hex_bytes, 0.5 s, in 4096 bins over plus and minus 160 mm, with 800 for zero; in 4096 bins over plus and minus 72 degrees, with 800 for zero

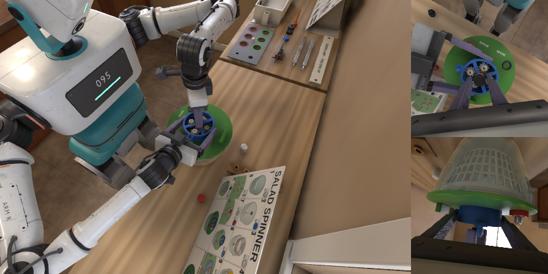R -32 592 397, 41 39 83, -90 0 45, 109. L -32 552 400, 0 100 0, -15 0 99, 38. Base. Camera 745, -1 86 51, 100 1 0

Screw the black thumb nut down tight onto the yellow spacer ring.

80080080080080080039C80A7F88078028011CCB3B800800800
